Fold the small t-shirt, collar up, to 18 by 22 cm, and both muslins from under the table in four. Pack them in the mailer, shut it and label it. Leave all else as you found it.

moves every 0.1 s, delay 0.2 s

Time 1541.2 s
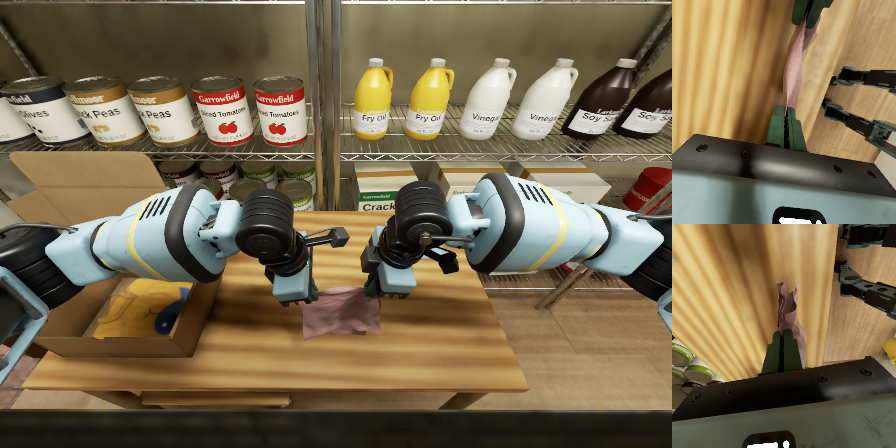C544 R515611320478597507505509401003e602561301 L487611319521597510505509401003e400568301 E500544

R498476500e496505502 L498477502
R498477501501501500500e491522501 L498478503501501500500
R499478502501501500500e488528501 L499478504501502500500
R500477503502502500500e486524501 L499476504502502500500
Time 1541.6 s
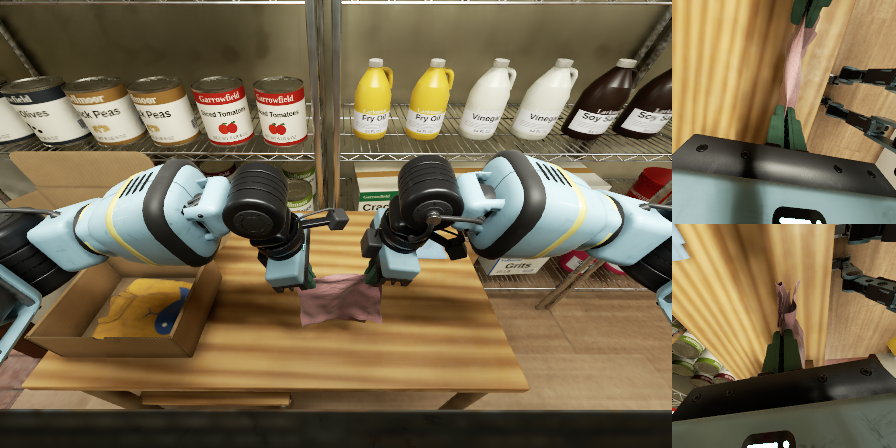C544 R514601320478597510503511401003e600563302 L486601319522597512503511401003e400563302 E500544

R499478503e484520502 L499478504
R499482502501501500500e486513503 L499482504501501500500
R499488502501501500500e490508502 L499487504
R500494501e494504501 L499494502
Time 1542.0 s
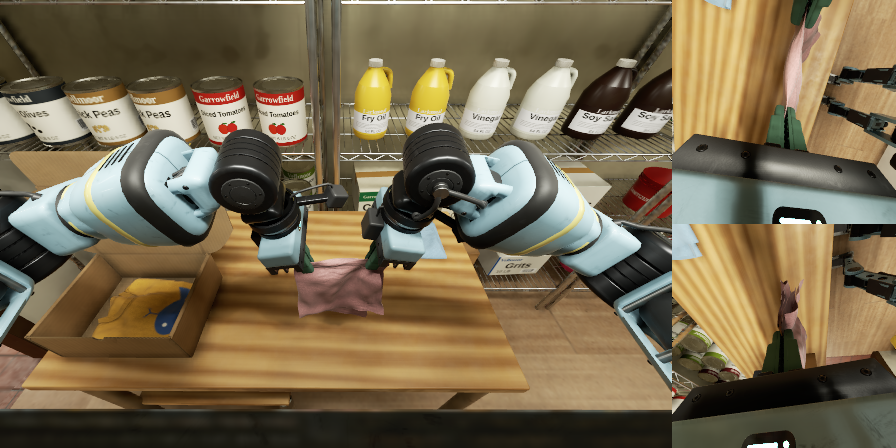C544 R514591321478597512501513401003e594571302 L486592321522597513501513401003e400558303 E500544

L500497501
hold
hold
hold
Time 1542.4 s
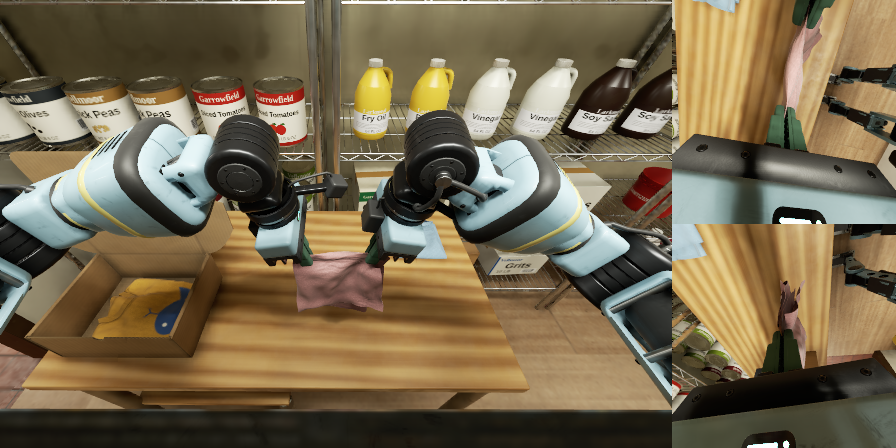C544 R513590322478597513501513401003e593572303 L486590322522597513501513401003e400557303 E500544

hold
hold
hold
hold
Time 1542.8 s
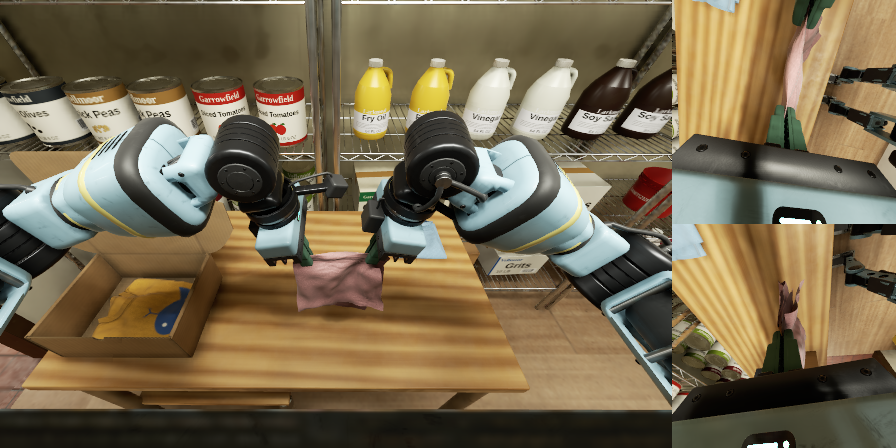C544 R513590322478597513501513401003e593572303 L486590322522597513501513401003e400557303 E500544

hold
hold
hold
B500502500
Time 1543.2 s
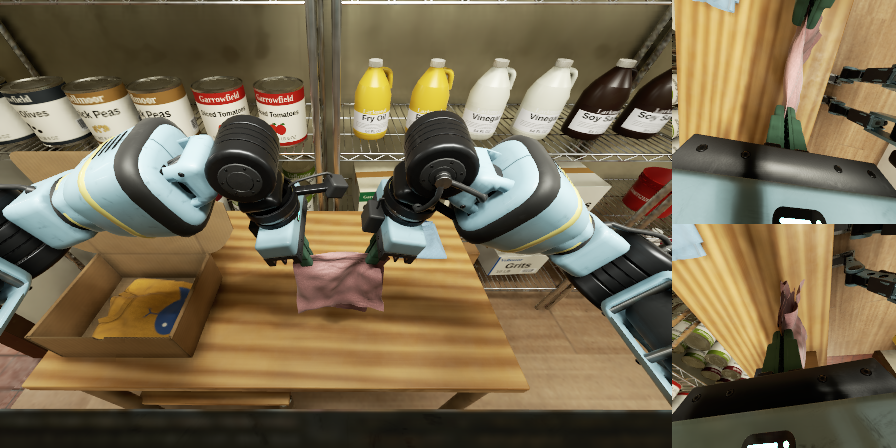C544 R513590322478597513501513401003e593572303 L486590322522597513501513401003e400557303 E500544

B500504500
B500507500
B500510500
B500513500
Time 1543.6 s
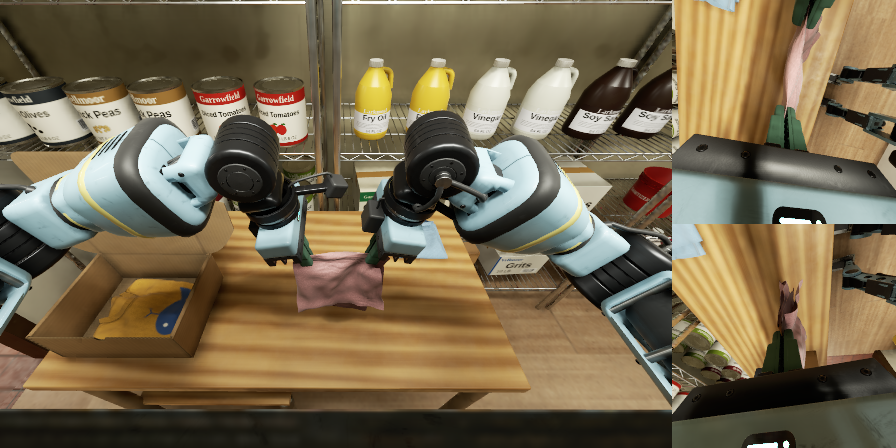C544 R513590322478597513501513401003e593572303 L486590322522597513501513401003e400557303 E500544

B500515500
B499517500
B499520500
B500523500
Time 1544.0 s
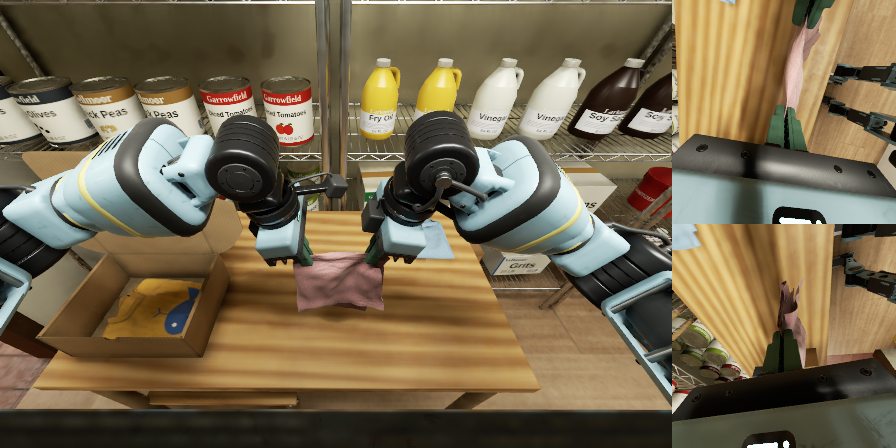C544 R513590322478597513501513401003e593572302 L486590322522597513501513401003e400557303 E500544

B500525499
B499527499
B499530500
B500531500
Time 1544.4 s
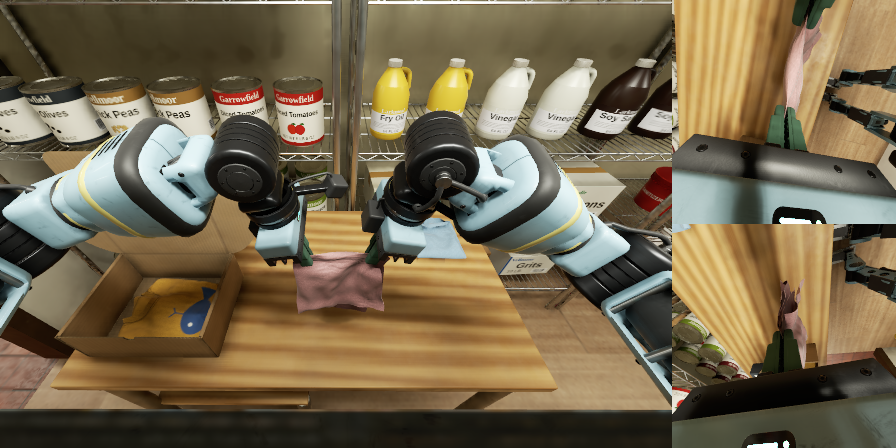C544 R513590322478597513501513401003e593572302 L486590321522597513501513401003e400557303 E500544

B500533500
B499535500
B499536500
B499537499
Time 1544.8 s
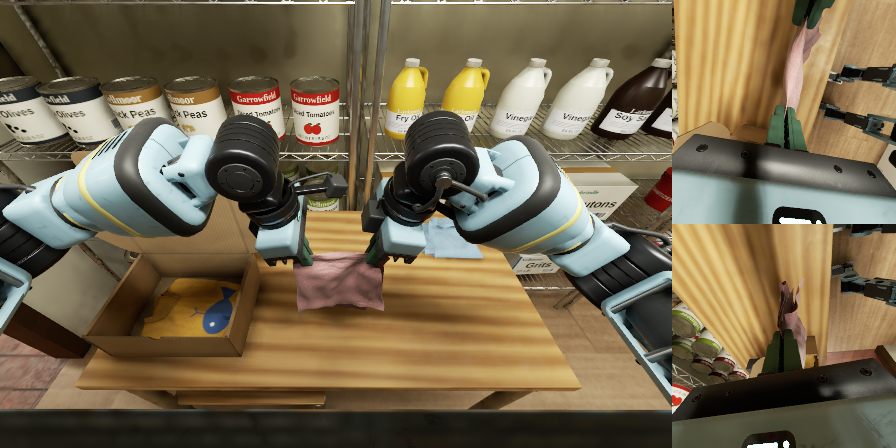C544 R513590322478597513501513401003e593572302 L486590321522597513501513401003e400557303 E500544

B499538499
B500539500
B500540500
B499540500
